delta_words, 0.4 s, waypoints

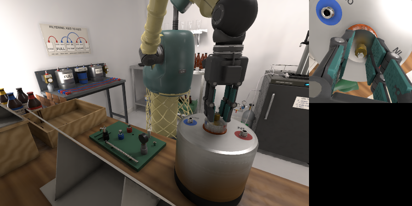R 172 172 350, 0 100 -1, 100 0 -4, 30. Camera 1219, 0 38 93, 100 1 0

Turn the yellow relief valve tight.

R up 1 close 23
